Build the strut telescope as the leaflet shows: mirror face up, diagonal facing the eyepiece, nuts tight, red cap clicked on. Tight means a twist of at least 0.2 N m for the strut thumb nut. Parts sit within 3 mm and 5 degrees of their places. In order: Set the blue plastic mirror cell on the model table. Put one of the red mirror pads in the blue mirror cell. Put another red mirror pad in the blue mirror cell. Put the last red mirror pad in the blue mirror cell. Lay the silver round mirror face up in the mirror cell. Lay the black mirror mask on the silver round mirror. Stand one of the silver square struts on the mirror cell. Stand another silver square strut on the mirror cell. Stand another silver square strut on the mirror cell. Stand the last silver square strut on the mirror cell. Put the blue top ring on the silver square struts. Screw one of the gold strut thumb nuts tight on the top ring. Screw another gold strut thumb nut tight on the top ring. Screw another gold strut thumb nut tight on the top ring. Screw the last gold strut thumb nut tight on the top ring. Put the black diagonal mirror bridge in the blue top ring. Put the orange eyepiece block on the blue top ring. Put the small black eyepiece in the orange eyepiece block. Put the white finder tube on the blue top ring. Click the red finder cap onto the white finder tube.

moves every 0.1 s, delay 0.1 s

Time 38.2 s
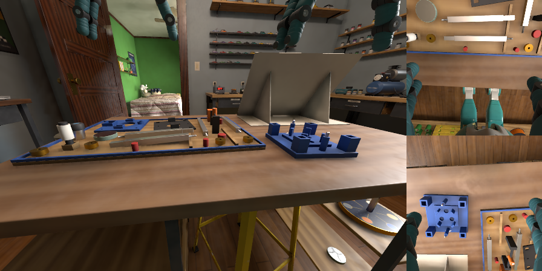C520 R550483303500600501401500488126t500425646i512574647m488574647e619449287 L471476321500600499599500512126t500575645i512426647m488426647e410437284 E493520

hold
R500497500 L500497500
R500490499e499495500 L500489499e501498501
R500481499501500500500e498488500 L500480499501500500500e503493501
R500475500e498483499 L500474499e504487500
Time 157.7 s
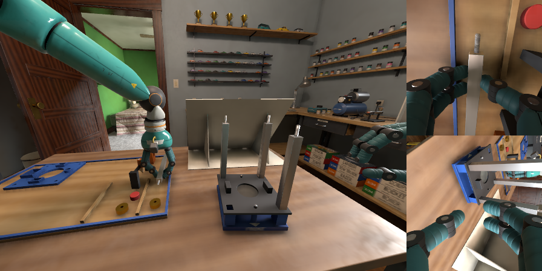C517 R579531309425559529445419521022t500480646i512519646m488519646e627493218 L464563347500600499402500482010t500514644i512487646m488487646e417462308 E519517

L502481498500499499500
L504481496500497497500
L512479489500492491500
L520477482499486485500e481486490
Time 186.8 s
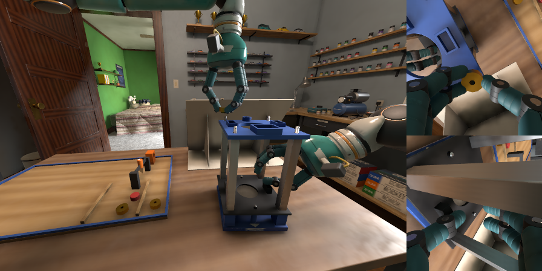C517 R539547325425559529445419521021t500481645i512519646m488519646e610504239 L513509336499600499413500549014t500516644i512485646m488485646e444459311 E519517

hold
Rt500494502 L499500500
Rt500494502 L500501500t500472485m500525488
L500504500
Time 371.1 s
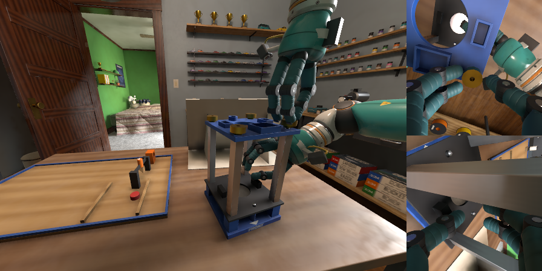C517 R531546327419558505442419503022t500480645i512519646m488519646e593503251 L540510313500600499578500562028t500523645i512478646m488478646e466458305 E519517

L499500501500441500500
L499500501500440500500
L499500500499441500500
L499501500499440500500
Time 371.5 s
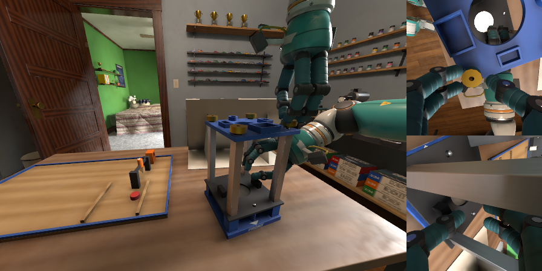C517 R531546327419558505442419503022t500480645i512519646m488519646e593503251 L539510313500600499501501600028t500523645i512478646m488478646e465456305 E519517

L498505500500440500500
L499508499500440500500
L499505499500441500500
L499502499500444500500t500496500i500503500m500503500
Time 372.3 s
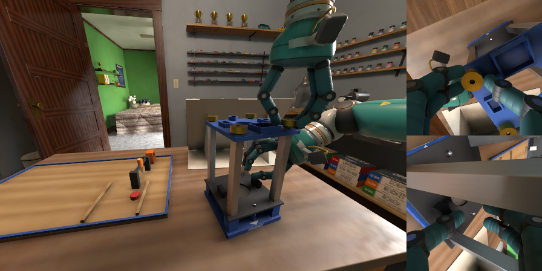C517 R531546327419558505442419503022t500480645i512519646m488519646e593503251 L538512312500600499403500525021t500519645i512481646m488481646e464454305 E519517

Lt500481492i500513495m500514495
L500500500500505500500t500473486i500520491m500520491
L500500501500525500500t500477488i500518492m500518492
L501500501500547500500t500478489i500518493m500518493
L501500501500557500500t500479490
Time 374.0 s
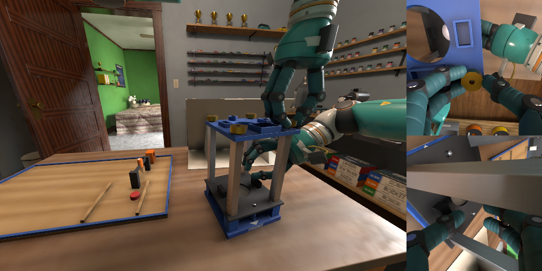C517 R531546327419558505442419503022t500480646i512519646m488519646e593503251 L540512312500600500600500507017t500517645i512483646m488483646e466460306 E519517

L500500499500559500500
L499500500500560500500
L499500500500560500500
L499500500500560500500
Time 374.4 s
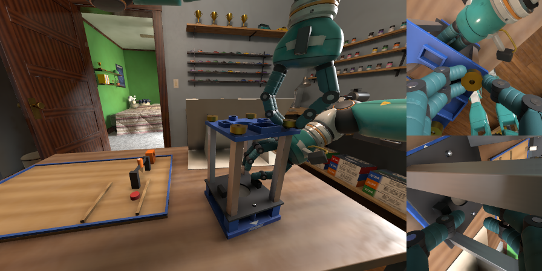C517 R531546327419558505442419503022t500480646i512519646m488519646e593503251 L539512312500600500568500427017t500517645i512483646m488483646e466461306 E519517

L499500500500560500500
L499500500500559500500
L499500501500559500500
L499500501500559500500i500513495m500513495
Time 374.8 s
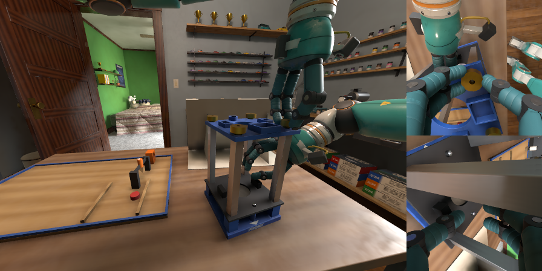C517 R531546327419558505442419503022t500480646i512519646m488519646e593503251 L539512312500600500486500401017t500517645i512483646m488483646e465462306 E519517

L499500501500560500500t500487495i500510497m500510497
Rt500498500 L500500501500560500500t500496499i500503499m500503499
L500500501500556500500t500501500i500499500m500499500
L500500500500535501500t500502500i500498500m500498500
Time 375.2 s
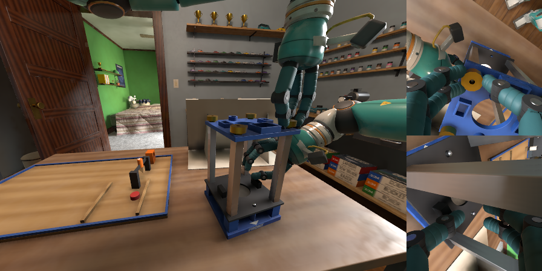C517 R531546327419558505442419503022t500480646i512519646m488519646e593503251 L539512312501600500414500448018t500518645i512482646m488483646e464462307 E519517

L500500500500513501500t500503500i500497500m500497500
hold
hold
Lt500502500m500499500
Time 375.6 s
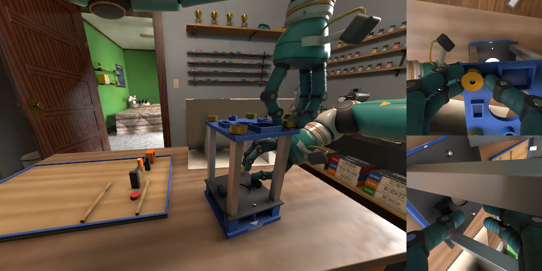C517 R531546327419558505442419503022t500480645i512519646m488519646e593503251 L538512312500600499402500478025t500521645i512479646m488480646e465462306 E519517

Rt500498501 Li500499500m500499500
L500500500500496500500m500499500
L500496500500475500500t500501500m500499500
L500492499500453500500
L501494499500443500500t500501500
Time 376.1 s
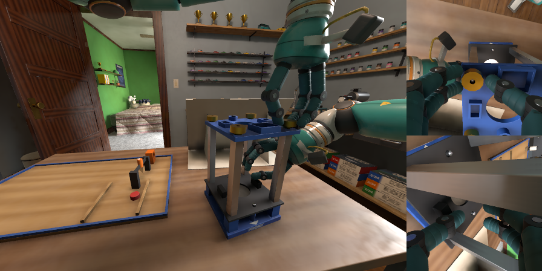C517 R531546327419558505442419503022t500480645i512519646m488519646e593503251 L539512312500600500407500463027t500522645i512478646m488479646e465462306 E519517

L501498499500441500500
L501500500500440500500
L501500500500440500500
L501500500500440500500
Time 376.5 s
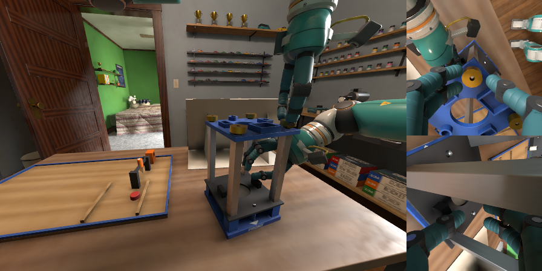C517 R531546327419558505442419503022t500480645i512519646m488519646e593503251 L539510312500600499468499405028t500523645i512478646m488478646e465460306 E519517

L501500500500441500500
L501500501500441500500
L501500501500440500500
L501500501500441500500
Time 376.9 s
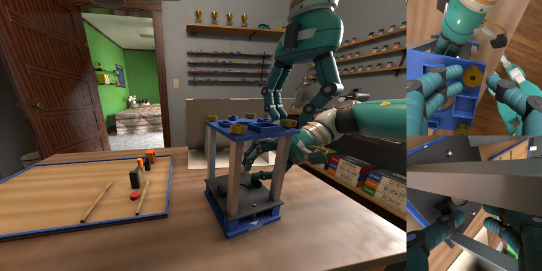C517 R531546327419558505442419503022t500480645i512519646m488519646e593503251 L539510312500600499563500423028t500523645i512478646m488478646e466459306 E519517

L501500501501441500500
L501500501501440500500
L500500501500441500500
L499500502500440500500
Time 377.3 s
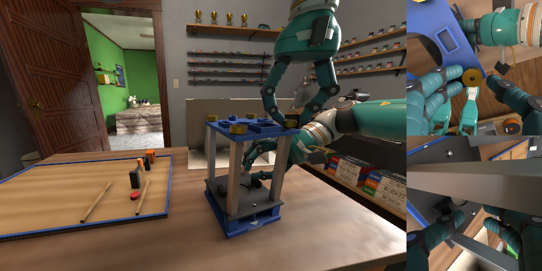C517 R531546327419558505442419503022t500480645i512519646m488519646e593503251 L540510312500600500599500489028t500523645i512478646m488478646e466458305 E519517

L499500502500440500500
L500500501500440500500
L500501501500441500500
L499500501500440500500
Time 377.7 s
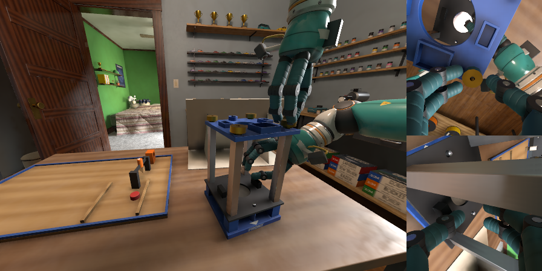C517 R531546327419558505442419503022t500480645i512519646m488519646e593503251 L539510313500600499571501571028t500523645i512478646m488478646e466457305 E519517

L498500500500441500500
Rt500497501 L499500500500441500500
L499501500500440500500
L499504500500440500500
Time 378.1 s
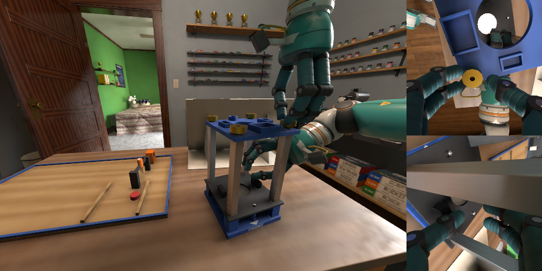C517 R531546327419558505442419503022t500480645i512519646m488519646e593503251 L539510313500600499489501599028t500523645i512478646m488478646e465455305 E519517

L499508499500440500500
L499506499500440500500
L499502499500445500500t500496500i500504500m500504500
L499500500500466500500t500495500
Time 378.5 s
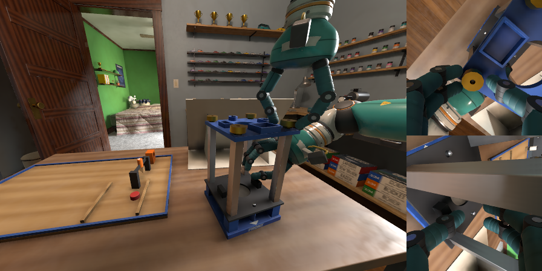C517 R531546327419558505442419503022t500480646i512519646m488519646e593503251 L539512313500600499416500554028t500523645i512478646m488478646e464454305 E519517

Rt500498501 L500500500500488499500i500504500m500505500
Lt500498499i500501499m500502499
L500500500500500500500t500490496i500507497m500508497
Lt500484493i500512495m500513495
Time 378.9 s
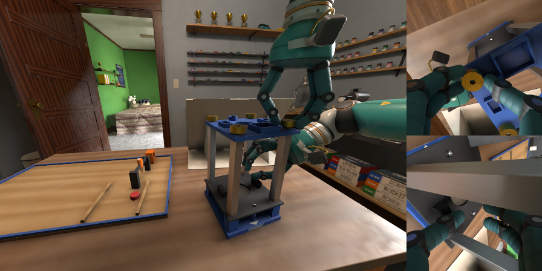C517 R531546327419558505442419503022t500480646i512519646m488519646e593503251 L538513312501600499403501526021t500519645i512482646m488481646e464454305 E519517

L500499500500504500500t500484493i500512496m500513495
L501499501500525500500t500484493i500513496m500514495
L501499501500547500500t500482492i500514495m500515494
Rt500497500 L501499501500557500500
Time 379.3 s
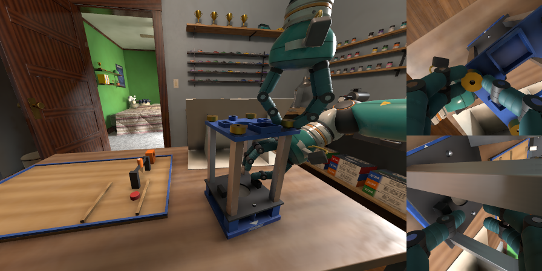C517 R531546327419558505442419503022t500480646i512519646m488519646e593503251 L539513313500600499413501549016t500517644i512484645m488483646e464454305 E519517

L501499501500560500500t500480491i500515494m500515494
L501499501500560500500t500479490i500516494m500517494
L501499500500559500500t500478489i500517493m500518493
L501499500500560500500t500479490i500517494
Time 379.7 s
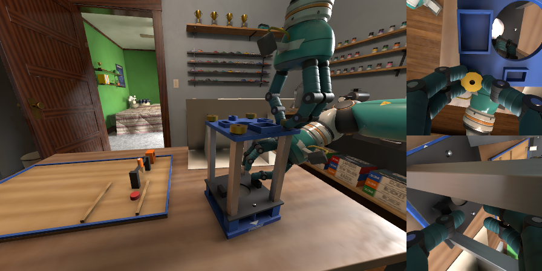C517 R531546327419558505442419503022t500480645i512519646m488519646e593503251 L539513313500600499493501600016t500516644i512484645m488484646e465457306 E519517

L501499500500560500500t500480491i500516494m500517494
L501499500500560500500
Rt500498501 L501500499501560500500t500481491i500515494m500515494
L501500499501559500500t500482492i500514495
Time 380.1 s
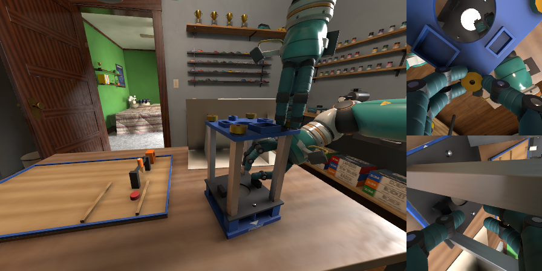C517 R531546327419558505442419503022t500480645i512519646m488519646e593503251 L539513313500600499566501575016t500516644i512484646m488484646e465458306 E519517

L501500499500560500500t500483492i500513495m500514494
L501499499500559500500t500484493m500513495
L500499499500559500500
L500500499500560500500i500512495
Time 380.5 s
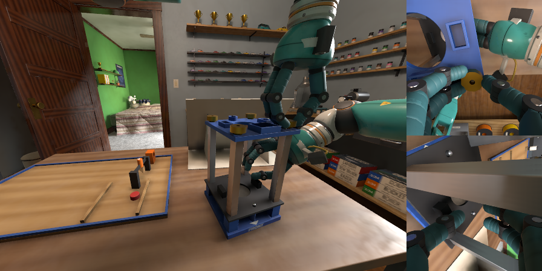C517 R531546327419558505442419503022t500480645i512519646m488519646e593503251 L540513312499600500600501496016t500516644i512484646m488483646e466459306 E519517

L500500499500560500500
L499499499500559500500
L499499499499559500500t500485494i500512496
L499500500499560500500
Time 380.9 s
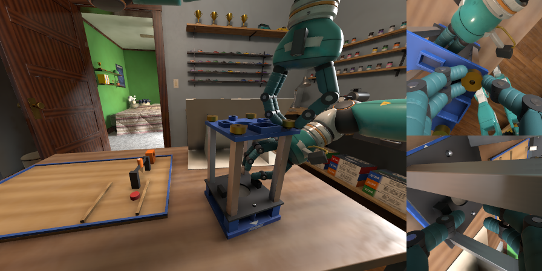C517 R531546327419558505442419503022t500480645i512519646m488519646e593503251 L539513312500600500560500420016t500517644i512484646m488483646e466460306 E519517

L499500500500560500500
L499499500500560499500
L499500500500560500500
L499500500500559500500t500485494i500511496m500512496
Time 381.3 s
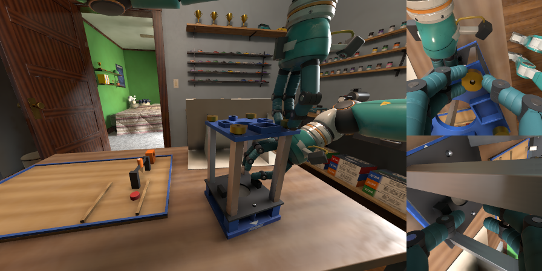C517 R531546327419558505442419503022t500480645i512519646m488519646e593503251 L539513312500600499475500403016t500517645i512484646m488484646e465462306 E519517

L499500500500560500500t500489496i500508497m500509497
L499500501500560500500t500496499i500503499m500503499
L499500501500556500500t500501500i500499500m500499500
L500500501500535500500t500502500i500498500m500498500
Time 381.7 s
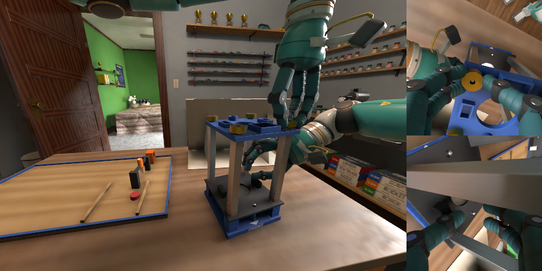C517 R531546327419558505442419503022t500480645i512519646m488519646e593503251 L538513312501600500409500458018t500518645i512483646m488483646e464462306 E519517

L500500501500513500500t500503500i500497500m500497500
L500500500
Li500498500
Lt500501500m500499500
Lt500502500i500498500m500499500
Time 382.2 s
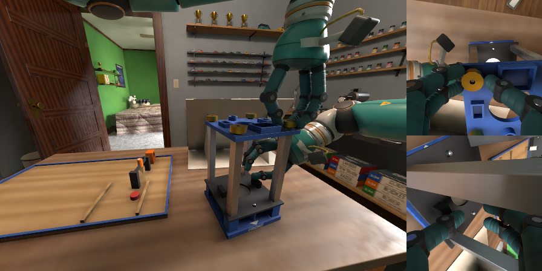C517 R531546327419558505442419503022t500480645i512519646m488519646e593503251 L538513312501600499402500478024t500521645i512480646m488480646e464463307 E519517

L500499500500496500500m500499500
L500495500500475500500m500499500
L500492499500453500500t500502500
L501494499500443500500
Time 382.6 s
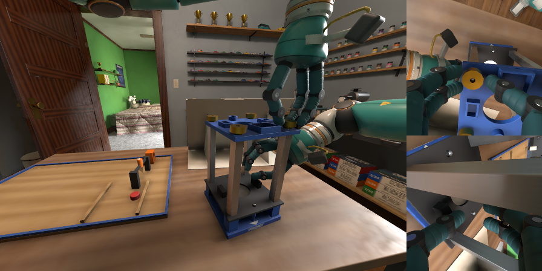C517 R531546327419558505442419503022t500480645i512519646m488519646e593503251 L538511312501600500411500454027t500522645i512478646m488479646e464462306 E519517

L501498499500441500500
L501500499500440500500
L501500500500440500500
L502500500500440500500
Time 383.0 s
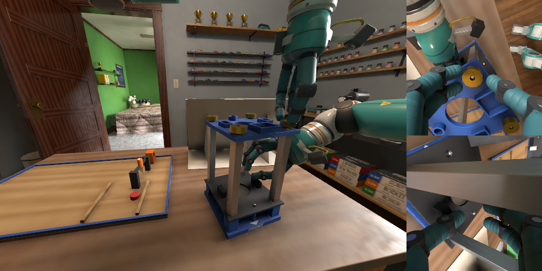C517 R531546327419558505442419503022t500480645i512519646m488519646e593503251 L539510312500600500479500402028t500524645i512478646m488478646e465460306 E519517

L502500500500441500500
L501500501500441500500
L500500501500441500500
L501500501500440500500
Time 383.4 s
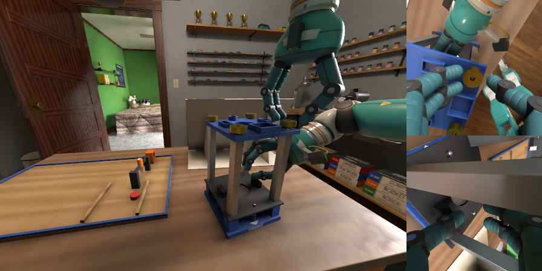C517 R531546327419558505442419503022t500480645i512519646m488519646e593503251 L539510312499600500563500422028t500524645i512478646m488478646e466459306 E519517

L501500501500440500500
L500500501500440500500
L500500502500440500500
L500500502500440500500
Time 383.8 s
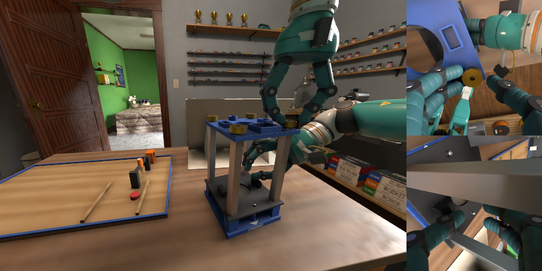C517 R531546327419558505442419503022t500480645i512519646m488519646e593503251 L540510312499600499600501500028t500524645i512478646m488478646e466458305 E519517

L500500501500440500500
L499500501500441500500
L499500501500441500500
L499500501500440500500
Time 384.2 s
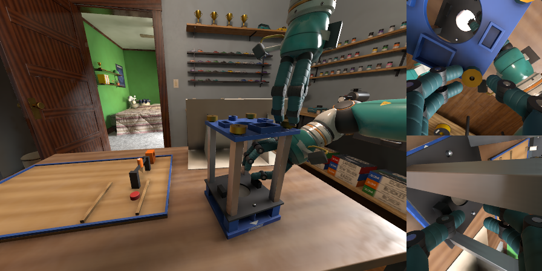C517 R531546327419558505442419503022t500480645i512519646m488519646e593503251 L539510313500600499563501578028t500524645i512478646m488478646e466457305 E519517

L499501500500440500500
L498504500500441500500
L499507500500440500500
L499506500500441500500
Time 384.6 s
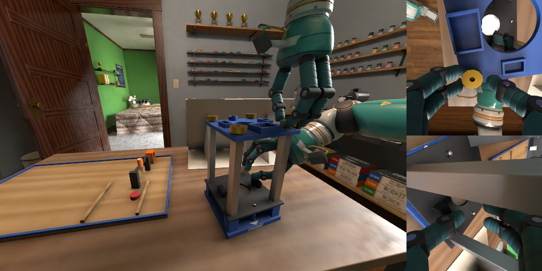C517 R531546327419558505442419503022t500480645i512519646m488519646e593503251 L539512313500600499479501598028t500524645i512478646m488478646e465456305 E519517

L499502499500444500500t500497500i500503500m500504500
L499500499500465500500t500496500i500504500m500505500
hold
Lt500496500i500504500m500503500
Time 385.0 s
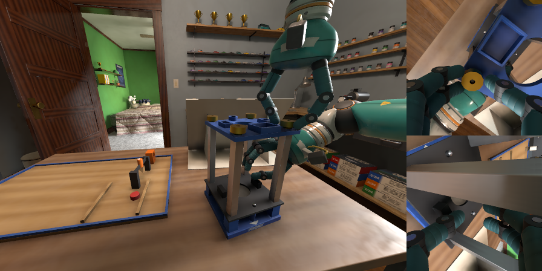C517 R531546327419558505442419503022t500480645i512519646m488519646e593503251 L539513313500600499424501565023t500521645i512481646m488481647e464455305 E519517

Lt500495498i500503499m500504498
Lt500485494i500511496m500512495
L500500501500504500500t500477489i500518493m500519492
L501500501500524500500
L501500501500546500500t500477489i500518492m500520492
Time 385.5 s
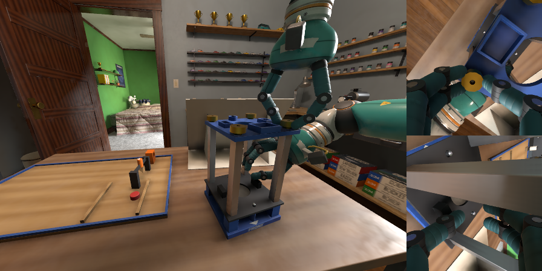C517 R531546327419558505442419503022t500480645i512519646m488519646e593503251 L539513313500600499429501570017t500517644i512483646m488483646e464455305 E519517

L501499501500557500500
L501499501500559500500i500519492m500520492
L501500500500560500500
L501500500500560500500
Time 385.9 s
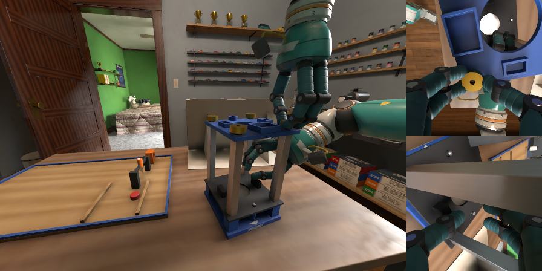C517 R531546327419558505442419503022t500480645i512519646m488519646e593503251 L539513313500600499505501600017t500517644i512483646m488484646e465457306 E519517

L501499500500560500500
L501500499500560500500
L501500499501560500500i500518493m500519493
L501499499500559500500
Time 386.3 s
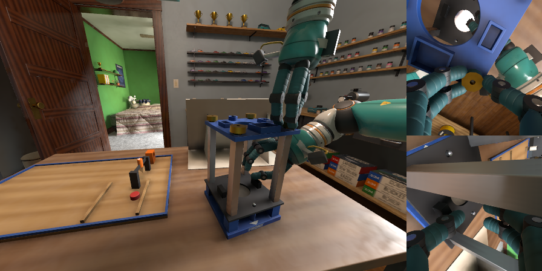C517 R531546327419558505442419503022t500480645i512519646m488519646e593503251 L539513313500600499581501559017t500517644i512483646m488484646e465458306 E519517

L501499499500560500500
L500500499500560499500t500478490m500518493
L500500499500560499500
L500500499500559500500t500480491i500517494m500517493
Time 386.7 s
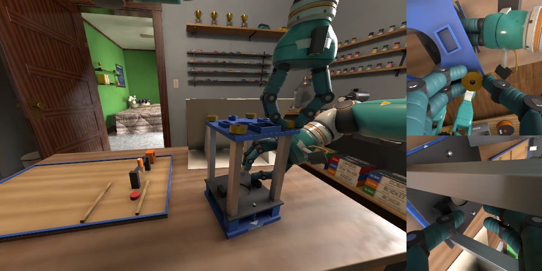C517 R531546327419558505442419503022t500480645i512519646m488519646e593503251 L539513312500600499596500474017t500517644i512483646m488484646e466460306 E519517

L500500499500559500500i500516494
L499500499500560500500t500481491
L499500499500560500500
L499500500500560500500t500481492m500516494
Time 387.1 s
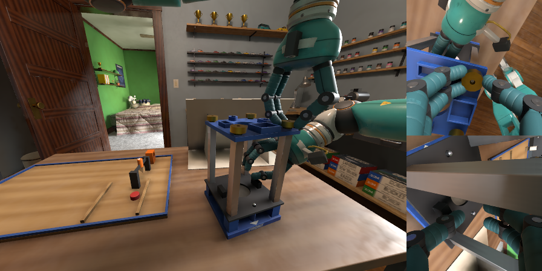C517 R531546327419558505442419503022t500480645i512519646m488519646e593503251 L539513312500600500540500409017t500517644i512483646m488484646e465461306 E519517

L499500500500560500500
L499500500500560500500
L499500500499559500500
L499500501499559500500t500486495i500511496m500512496
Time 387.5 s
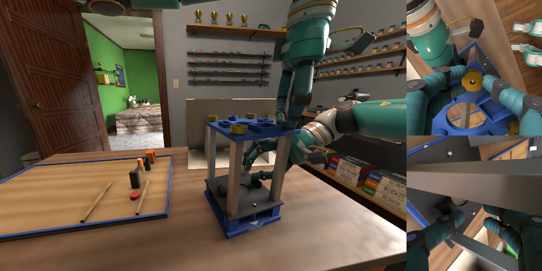C517 R531546327419558505442419503022t500480645i512519646m488519646e593503251 L539513312500600500454500411017t500518644i512483646m488484646e465462306 E519517

L499500501500560500500t500495499i500504499m500504499
L499500501500556500500t500501500i500499500m500499500
L500500501500535500500t500502500i500498500m500498500
L500500500500513500500t500503500i500497500m500497500
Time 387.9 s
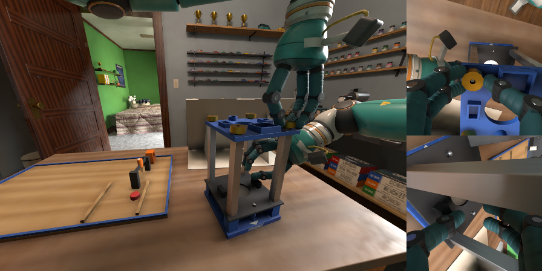C517 R531546327419558505442419503022t500480645i512519646m488519646e593503251 L538513312500600499404500473020t500519645i512482646m488483647e464462306 E519517

L500500500
hold
Lm500498500
hold
L500499500500496500500t500500499
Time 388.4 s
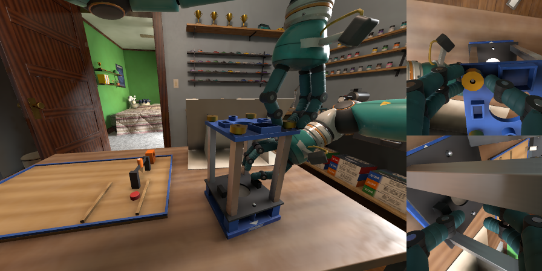C517 R531546327419558505442419503022t500480645i512519646m488519646e593503251 L538513312500600499402500478025t500521645i512479646m488480647e464463306 E519517

L500496499500475500500
L500492499500453500500
L501494499500442500500t500501501i500499500m500499500
L501498499500440500500
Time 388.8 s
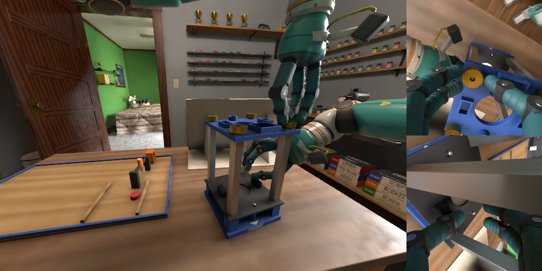C517 R531546327419558505442419503022t500480645i512519646m488519646e593503251 L539511312500600500423500436025t500521644i512479646m488479647e464461306 E519517

L501500499500441500500t500502501i500499500
Rt500497500 L501500500500440500500i500499500
L501500501500441500500
L501500500500441500500
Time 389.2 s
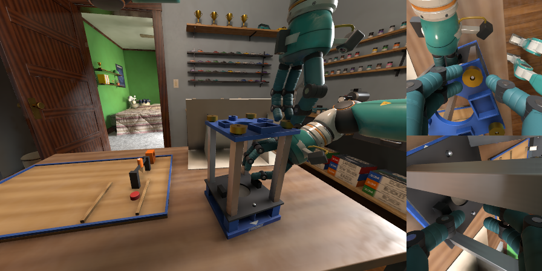C517 R531546327419558505442419503022t500480645i512519646m488519646e593503251 L539511312500600500502500400028t500523645i512478646m488478647e465460306 E519517

L502500500500441500500
L502500501500440500500
Rt500498501 L501500501500441500500
L500500501500441500500
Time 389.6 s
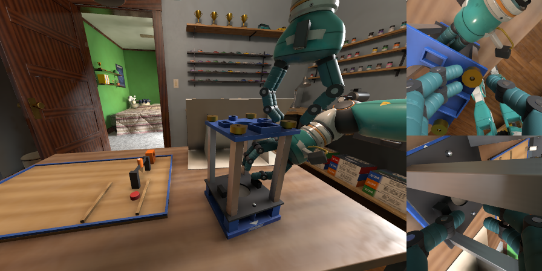C517 R531546327419558505442419503022t500480645i512519646m488519646e593503251 L540510312500600499578500438028t500523645i512478646m488478647e466459306 E519517

L500500502500440500500
L500500502500440500500
Rt500498501 L500500501500440500500
L499500501500440500500
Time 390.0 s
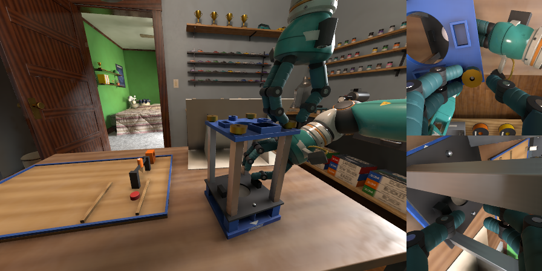C517 R531546327419558505442419503022t500480645i512519646m488519646e593503251 L540511312500600499598501522028t500523645i512478646m488478647e466458305 E519517

L499500501500440500500
Rt500498501 L499500501500440500500
L499500500500441500500
L499501500500440500500e499492499
